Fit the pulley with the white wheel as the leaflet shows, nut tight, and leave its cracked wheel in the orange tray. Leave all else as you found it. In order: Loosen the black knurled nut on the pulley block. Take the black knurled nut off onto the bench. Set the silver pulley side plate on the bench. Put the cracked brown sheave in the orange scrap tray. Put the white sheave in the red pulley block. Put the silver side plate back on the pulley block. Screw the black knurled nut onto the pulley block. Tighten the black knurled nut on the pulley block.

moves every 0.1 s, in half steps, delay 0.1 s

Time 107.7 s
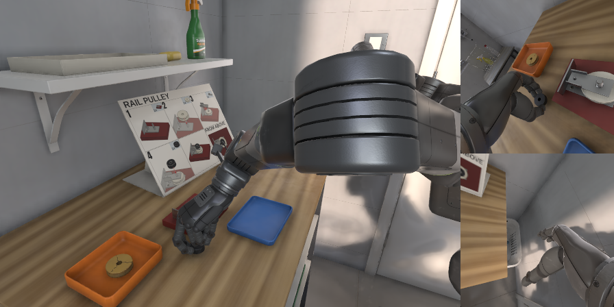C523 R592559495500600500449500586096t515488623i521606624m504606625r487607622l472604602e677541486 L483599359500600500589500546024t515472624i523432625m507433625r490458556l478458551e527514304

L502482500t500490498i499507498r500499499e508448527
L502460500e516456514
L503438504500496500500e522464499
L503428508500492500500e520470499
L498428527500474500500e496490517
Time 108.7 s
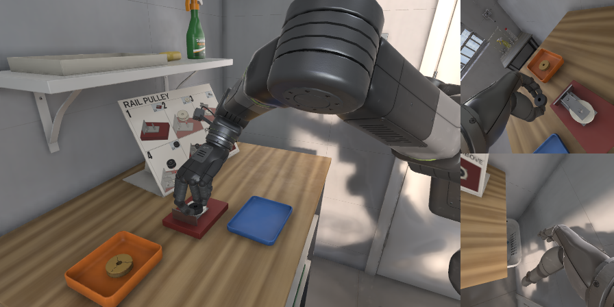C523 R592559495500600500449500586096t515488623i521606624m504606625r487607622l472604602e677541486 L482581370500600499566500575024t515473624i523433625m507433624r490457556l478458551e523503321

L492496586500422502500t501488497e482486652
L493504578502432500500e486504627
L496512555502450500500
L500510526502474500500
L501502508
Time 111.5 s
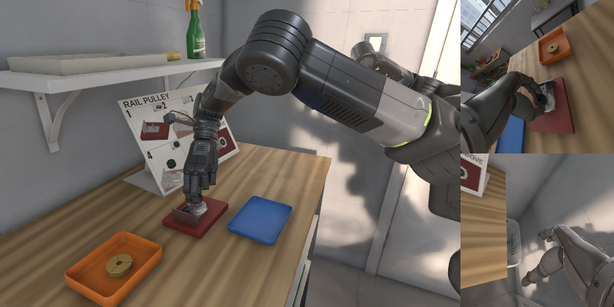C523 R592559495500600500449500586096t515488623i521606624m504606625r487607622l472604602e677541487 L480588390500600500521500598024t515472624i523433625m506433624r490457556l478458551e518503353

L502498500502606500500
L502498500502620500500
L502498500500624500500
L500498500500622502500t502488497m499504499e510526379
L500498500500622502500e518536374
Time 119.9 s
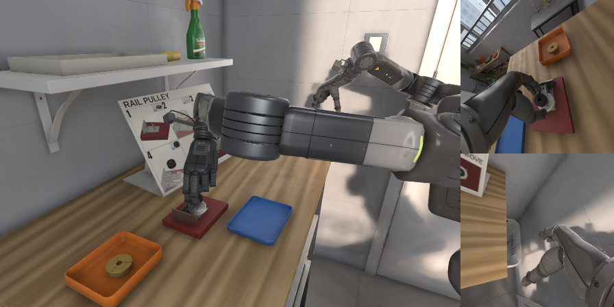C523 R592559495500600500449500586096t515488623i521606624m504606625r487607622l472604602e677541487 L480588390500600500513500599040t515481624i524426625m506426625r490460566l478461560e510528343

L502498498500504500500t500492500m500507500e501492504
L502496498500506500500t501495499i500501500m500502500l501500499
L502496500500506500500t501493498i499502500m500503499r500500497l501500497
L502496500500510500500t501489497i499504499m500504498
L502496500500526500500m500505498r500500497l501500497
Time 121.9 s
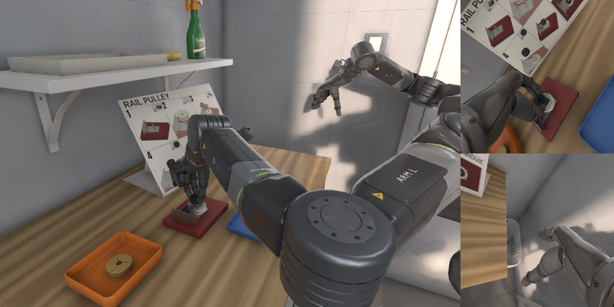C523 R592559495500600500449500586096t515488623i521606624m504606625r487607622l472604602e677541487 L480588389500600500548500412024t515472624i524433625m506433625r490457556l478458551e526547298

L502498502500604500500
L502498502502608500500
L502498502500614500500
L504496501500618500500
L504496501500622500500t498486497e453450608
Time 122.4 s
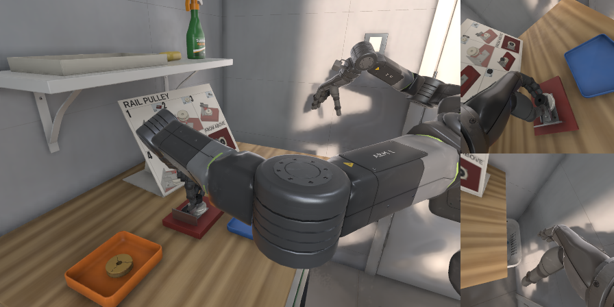C523 R592559495500600500449500586096t515488623i521606624m504606625r487607622l472604602e677541487 L479588389500600500455500411024t516473624i524433625m506434625r490457556l478458551e517539313

L504496499500624500500
L504496499500624500500
L504498501498624500500e476474625
L504498501498624500500
L504496501498624500500
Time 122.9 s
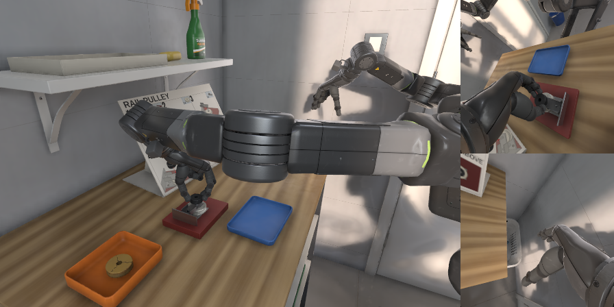C523 R592559495500600500449500586096t515488623i521606624m504606625r487607622l472604602e678541487 L479588389500600501400500490024t516472624i524432625m506433625r490457556l478458551e510531339

L504498499498622500500e496482583
L504496499496608501500e503474560
L504496499496588501500t497488496i499507498
L504496499496556501500e503486522
hold
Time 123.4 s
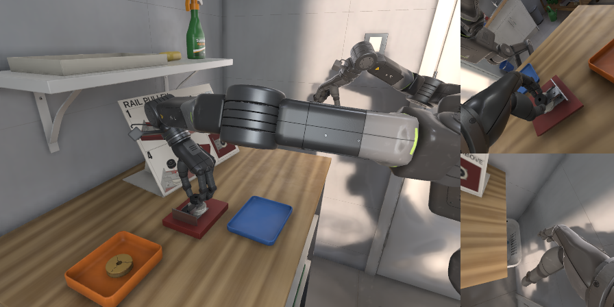C523 R592559495500600500449500586096t515488623i521606624m504606625r487607622l472604602e678540486 L479588390501600501423500564024t515472624i524432625m506433625r490457556l478458551e510527351

L504496499
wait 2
Lt499493498i499504499m500504499
L504496499498496502500t500499500i500501500m500501500
Lt500501500i500499500m500499500
L504496499498490500500t500501500i500498500m500498500
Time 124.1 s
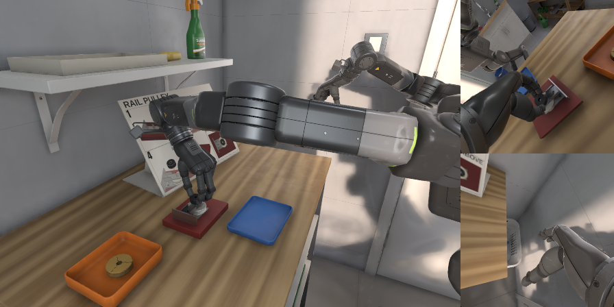C523 R592559495500600500449500586096t515488623i521606624m504606625r487607622l472604602e678541486 L479588390501600501424500565025t515472624i524432625m506433625r490457556l478458551e510527351

L504492497498472500500t500502500i500498500m500498500
L504488497498446500500t500502500i500498500m500497500e499504492
L501488496500414502500t500507500i500494500m500494500r500501502l500501502e498504472
L502492498500388502500i499495500r500501504l500501503e499508450
L502496498500370500500t500506500r501503505l501502506e502524417
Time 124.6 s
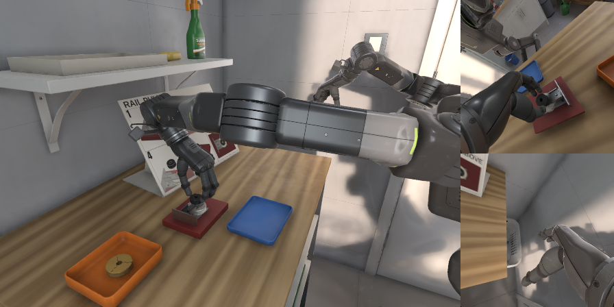C523 R592559495500600500449500586096t515488623i521606624m504606625r487607622l472604602e678541486 L480587390500600500407500538033t515476624i524428625m506428625r490458556l478458551e510527349

L504496497500366500500r500501506l501501503
L503498495500366500500
L504494497502368500500r500499503l500500502
L504496499502368500500r500500502
L504496499502368502500r500500502
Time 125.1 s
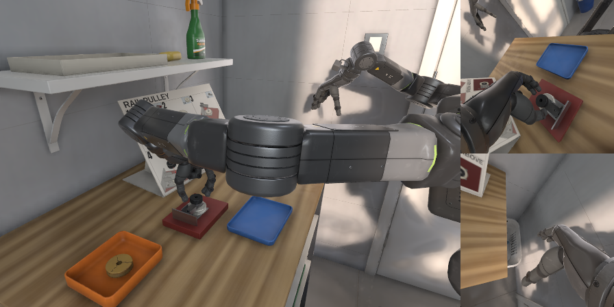C523 R592559495500600500449500586096t515488623i521606624m504606625r487607622l472604602e677541487 L479587389500600499423499437042t515482624i523425625m506425625r490460563l478460556e513534324

L504496499500374502500r500500502l500500501
L504496499502382502500l500500501
L504496501502390502500e540542444
L502496502502394502500
L502496502500396502500l501501501
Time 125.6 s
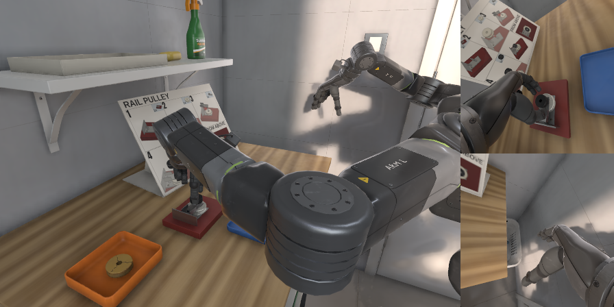C523 R592559495500600500449500586096t515488623i521606624m504606625r487607622l472604602e677541487 L480587389500600499512499401042t515482624i523425625m506425625r490459566l478460558e523545302

L502496500500398500500
L504498499500398500500
L502496500500394502500
L502496502500386502500
L502496502500380502500
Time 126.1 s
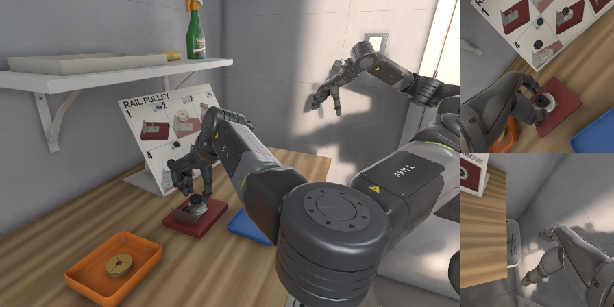C523 R592559495500600500449500586096t515488623i521606624m504606625r487607622l472604602e677541487 L480587389501600500582499443042t515482624i523425625m506425625r490459566l479461559e524545300

L502498502500372500500e445452593
L502498500498368500500e447444609
L502496498498366500500e453442620
L502496498498366498500e463446621
L502496498498366498500
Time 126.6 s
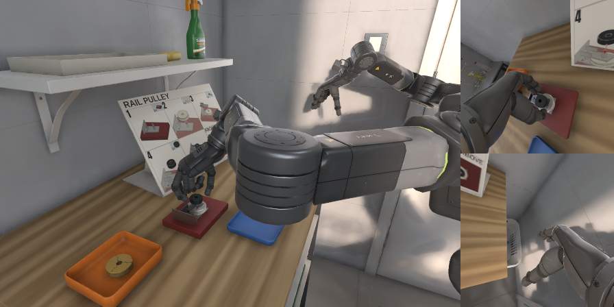C523 R592559495500600500449500586096t515488623i521606624m504606625r487607622l472604602e678540486 L480587390500600501591500542042t515482624i523425625m506425625r490460566l479461559e513534321

L502496500498372498500
L504502499496392499500e490484582
L504506499498420498500e496484557
L504502497498456500500
L504498499500482500500
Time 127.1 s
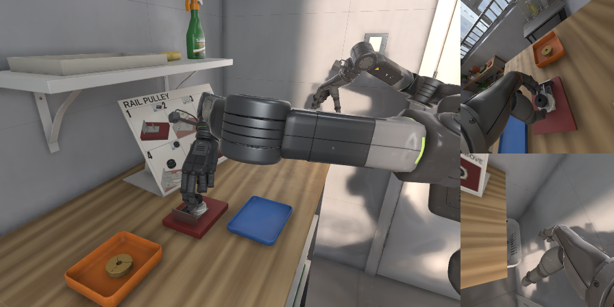C523 R592559495500600500449500586096t515488623i521606624m504606625r487607622l472604602e677541486 L479588390500600500520500598042t515482624i523425625m506425625r490460566l479461559e510528342

hold
hold
hold
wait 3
L502496498500502500500t500495500i500506500m500506500
L502496498500504500500t500489500i500511500m500511500
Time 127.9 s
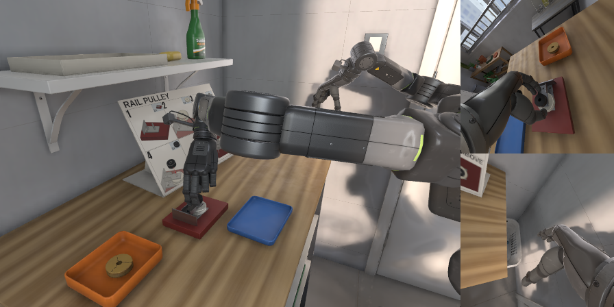C523 R592559495500600500449500586096t515488623i521606624m504606625r487607622l472604602e677541486 L480588390500600500513500599042t515482624i523425625m506425625r490460566l479461559e510528343

L502496500500506500500t500497500i500501500m500501500
L502498500500506500500t500493499i500503499m500503499r500500498l500500499
L502498500500506500500t500499500i500504500m500501500r500501500l500500501
L504498499500508500500t500497500i500505500m500501500l500500501
L504496499500526502500t500503500i500504500m500499500r500500501
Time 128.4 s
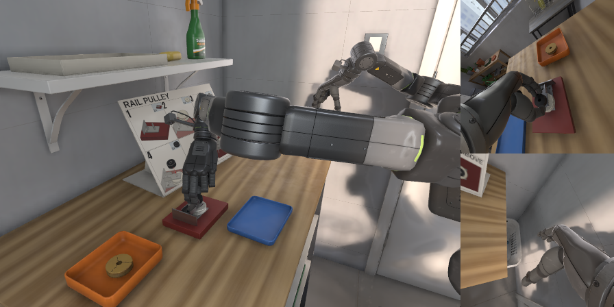C523 R592559495500600500449500586096t515488623i521606624m504606625r487607622l472604602e677541486 L479588389501600499518500598026t515474624i524433626m506432625r490460566l479461560e510528343

L504496499500548502500t500497499i500500499m500502499r500499500l500500499
L502498500500580500500t500492498i499503498m500505498r500500498l500500497e503502451
L502498500500604500500t500492499i499503499m500504499r500500497l501500497
L502496498500618500500r500500497l501499497
L502496498502622500500t500492498i500504499m500504499r500500497l501499497
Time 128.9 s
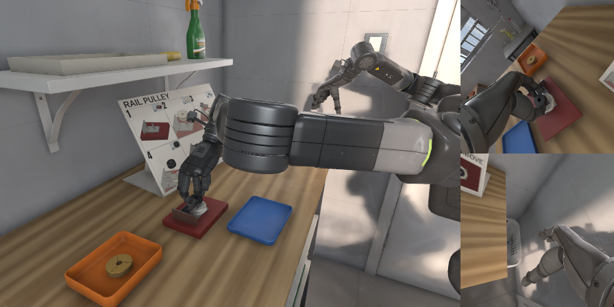C523 R592559495500600500449500586096t515488623i521606624m504606625r487607622l472604602e677541486 L479588390500600500575500567025t516474624i523433625m506433625r490460563l479461557e512530329

L502498500500622500500t500490498r500500497
L502498500500622500500t500488497i500505499m500505499r500500497l500500498
L502498500500624502500t500487497m500505498r500500497l500500498
L502498500502622500500t500487497i499506499m500506498l500500498e553562409
L502498500502616500500r500499497l500499498
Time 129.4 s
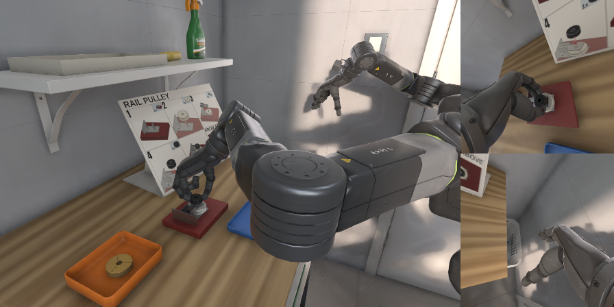C523 R592559495500600500449500586096t515488623i521606624m504606625r487607622l472604602e677541486 L480588389500600499598500482024t516473624i524434625m506434625r490460559l479460554e518540309

L502498500502610500500l500499498e533528451
L502498498502606500500
L500498498502604502500r499499499l500499499
L500498500502604502500
L500498500502604502500
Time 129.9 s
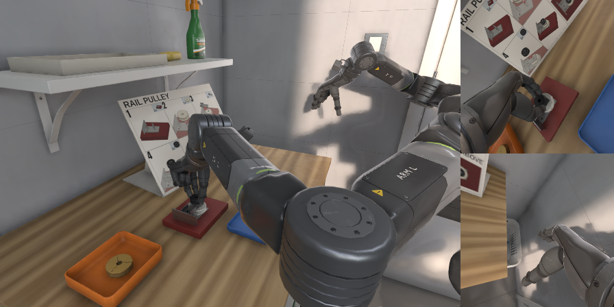C523 R592559495500600500449500586096t515488623i521606624m504606625r487607622l472604602e677541486 L480588389500600499548499413024t516473624i523435625m506434625r490459557l478459551e525546299

L500498500502604500500t500486496r500498499
L500498500500608500500
L502498502500614500500
L502498502500618500500
L502498502500622500500e449450609
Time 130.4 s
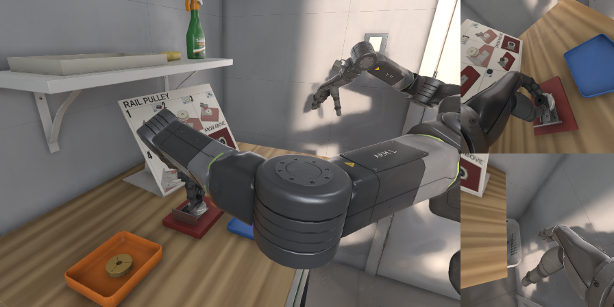C523 R592559495500600500449500586096t515488623i521606624m504606625r487607622l472604602e677541486 L479588389500600500454500411024t517473624i524434625m506434625r490457556l478458551e517539312

L502498502500622500500
L502496502498624500500
L502498502498624500500t498486497e474476627
L504496501498626500500
L504496501498624500500e493482600
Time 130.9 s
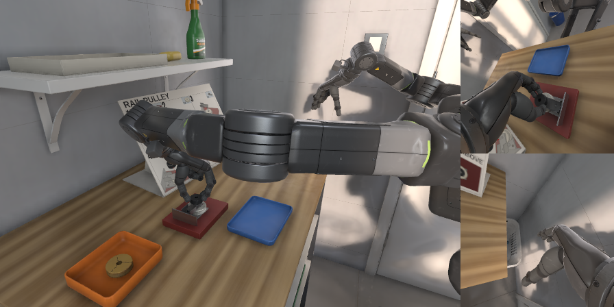C523 R592559495500600500449500586096t515488623i521606624m504606625r487607622l472604602e677541486 L479588389500600501402500480024t517473624i524434625m506434625r490457556l478458551e510532334

L504498501496624501500
L504496501496610501500t497487496e503476560
L504496501496588501500e504476540
L504496499498554500500
L504496499498526500500
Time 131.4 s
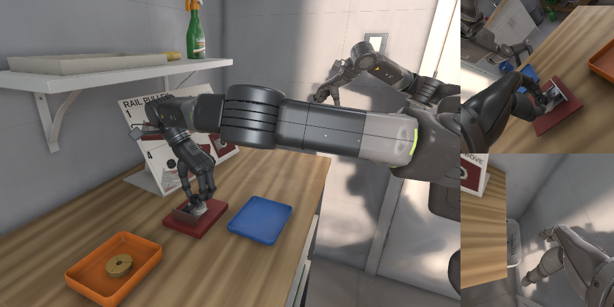C523 R592559495500600500449500586096t515488623i521606624m504606625r487607622l472604602e677541486 L479588389500600501421500561024t517473624i524434625m506434625r490457556l478458551e510527350

hold
hold
L504496501498498500500t497489497i500505498
L504496501498496500500t499495499i500502499m500502499
L504496499498494500500t500501500i500499500m500499500
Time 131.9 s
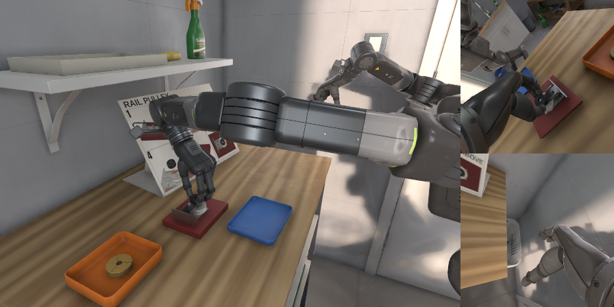C523 R592559495500600500449500586096t515488623i521606624m504606625r487607622l472604602e677541487 L479588389501600501424500566024t516473624i524434625m506433625r490457556l478458551e510527351

L504496499498490502500m500499500
L504490499498472502500t500502500i499498500m500499500
L504486499498448500500t500502500i499498500m500498500e499500496
L504488497498414500500t500505500i500495500m500496500e499504478
L502492498500386500500t499506500i500494500m500494500r500501502l500501501e499510450
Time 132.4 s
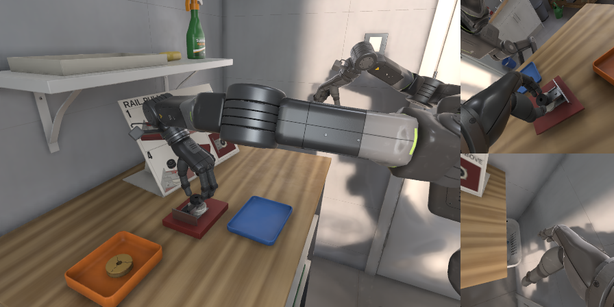C523 R592559495500600500449500586096t515488623i521606624m504606625r487607622l472604602e678541487 L479587390500600500411500546030t517475624i523431625m507431625r490457556l478458551e510527350

L503496495500372500500m500495500r500502506l501502505e502524415
L501496496500366500500t499503500r500501504l500502504
L504496497500366500500r500501506l500500504
L504494499500366500500r500501505l500501504
L504496499500366500500l501501504
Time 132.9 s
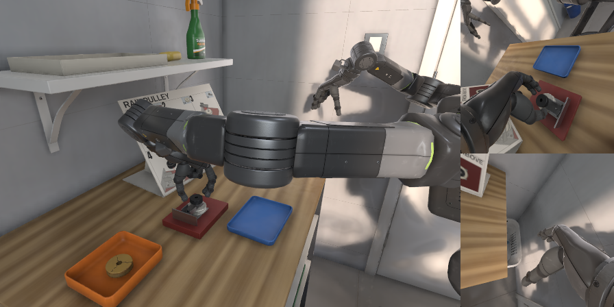C523 R592559495500600500449500586096t515488623i521606624m504606625r487607622l472604602e677541487 L479587389500600499416500445041t516481624i524425625m507425625r490459562l478460556e511532330

L504496499502368502500
L504496499502374502500r500500501
L504496499502382502500
L504496499502390502500e540540444
L502496500500394502500
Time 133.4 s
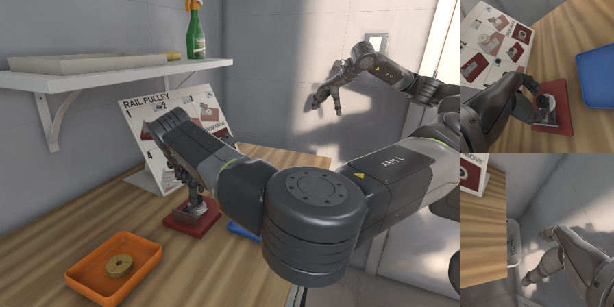C523 R592559495500600500449500586096t515488623i521606624m504606625r487607622l472604602e678541487 L479587389501600499504499400041t516481624i524425625m507425625r490460566l479461559e521543304

L502494502500396502500
L502496502500396500500e507506493
L504498499502398500500
L502496500500394502500
L502496500500388502500
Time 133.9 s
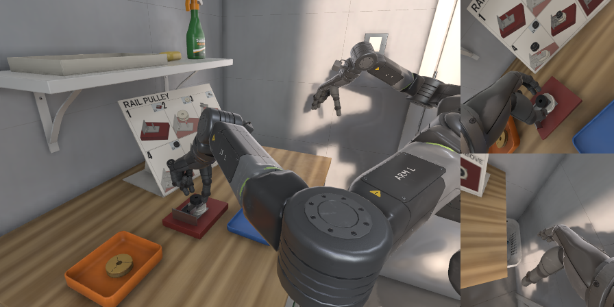C523 R592559495500600500449500586096t515488623i521606624m504606625r487607622l472604602e677541487 L480587389501600500577500437041t516481624i524425625m507425625r490460566l479461559e525547299

L502496502498380500500
L502498502500372500500
L502498502498368500500e446444611
L502498500498366500500e453442620
L502496498496368501500e465446618
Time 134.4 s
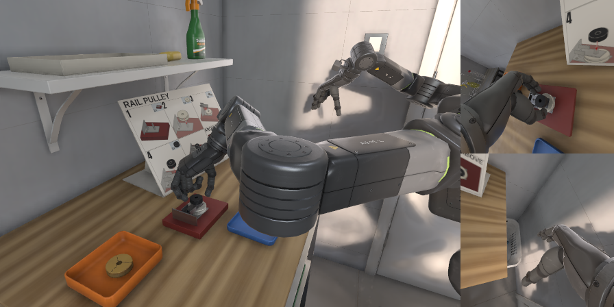C523 R592559495500600500449500586096t515488623i521606624m504606625r487607622l472604602e677541487 L480587390500600501595499532041t516481624i524425625m507425625r490460566l479461559e515537316

L502496498498366498500
L504498499498372498500e483472604
L504502499498392498500
L504504499498420498500e496482557
L504502497498454500500
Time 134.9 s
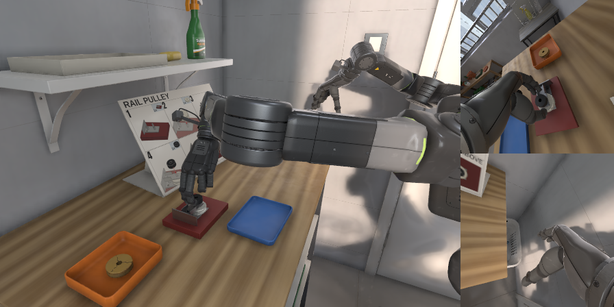C523 R592559495500600500449500586096t515488623i521606624m504606625r487607622l472604602e677541486 L479588390500600500520500598041t516481624i524425625m507425625r490460566l479461559e510529342

L502498500500482500500
hold
L502498500
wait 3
L504496499500502500500t499497500i500503500m500503500
L504496499500504500500t499491500i500509500m500509500
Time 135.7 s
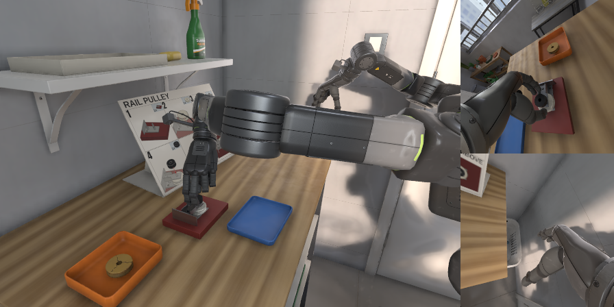C523 R592559495500600500449500586096t515488623i521606624m504606625r487607622l472604602e678541486 L479588390500600500513500599041t516481624i524425625m507425625r490460566l479461559e510528343

L504496499500506500500t500499500i500500501m499500500
L502498500500506500500t501494499i500502499m500502499r500500499l500500499
L502498500500506500500t500498500i500503500m500504500r500500501l500500501
L502498500500508500500i500506500m500504501
L504496499500526500500t500498501m500504501r500500501l500500501
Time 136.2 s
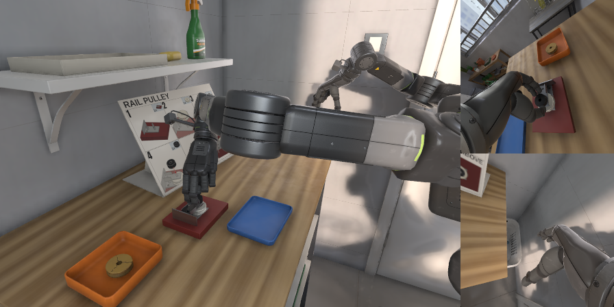C523 R592559495500600500449500586096t515488623i521606624m504606625r487607622l472604602e677541486 L480588390500600500517500599029t515474624i524430625m506430625r490460566l479461559e510528343

L504496499500548502500t500497500i500499500m500498500
L502498500500580502500t500499500i500502499m500501499
L502498500500604500500t500496499i499506499m500504499r500500499l501500499e508512428
L502498500500618500500t500491498i499508499m500508498r500500497l501500497
L504498499500622500500t500487496i499508498m500508497
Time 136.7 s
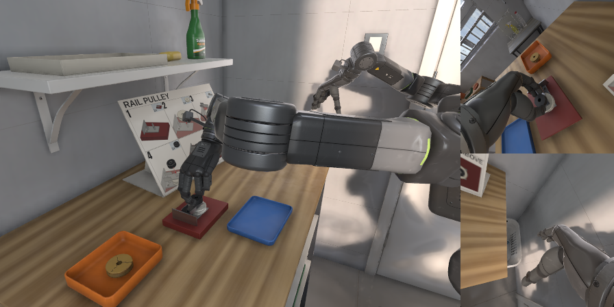C523 R592559495500600500449500586096t515488623i521606624m504606625r487607622l472604602e678540486 L479588390500600500560500580025t516473624i524433625m506432625r490460566l479461560e511529334

L504498499500622500500r500500497l501500497
L504498499500622500500t500486496i499507498m500508498r500500497l501500497
L504496499502622500500t499487497r500500497e549564396
L504498499502622500500r500500497l500500498
L504498499502618500500r500500497l500500498
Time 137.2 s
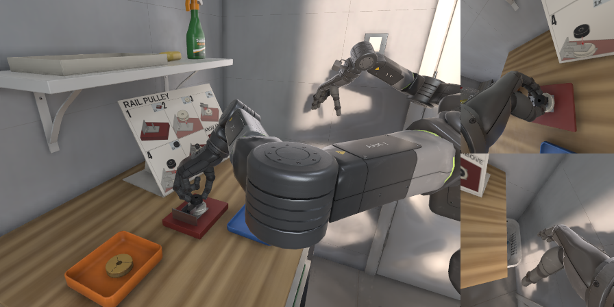C523 R592559495500600500449500586096t515488623i521606624m504606625r487607622l472604602e678540486 L480588390501600499600499493023t516472624i523435625m506434625r490460562l480461555e518540309

L502498500502612500500
L502498498502608500500t500486496r500499497l500499498
L502498498502604502500
L502498498502602502500
L500498500502602502500r499499499l500499499
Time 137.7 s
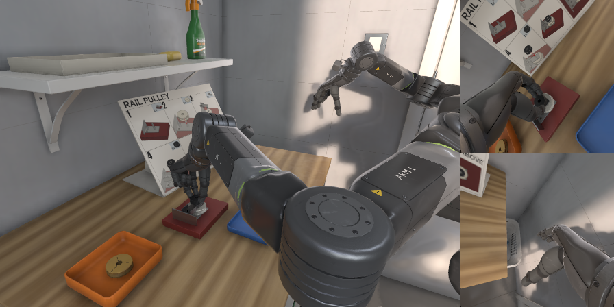C523 R592559495500600500449500586096t515488623i521606624m504606625r487607622l472604602e677541487 L480588390501600499555499416023t515473624i523436625m506434625r491459558l479460552e525546299

L500498500500602500500
L500498500500608500500
L502498500500614500500i500505499m499506498r500499499l500499499
L502498500502620500500
L502498502500622500500e451450608
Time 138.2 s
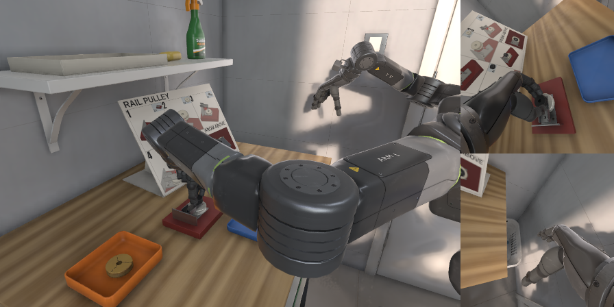C523 R592559495500600500449500586096t515488623i521606624m504606625r487607622l472604602e677541487 L480588389500600500464500407023t516473624i524436625m506435625r490458556l478459551e517539312

L502498502500624500500
L502496502498626500500
L502498502498624500500e476474625
L503498504498624500500
L504496501498624500500t497486496i499506498r500499500
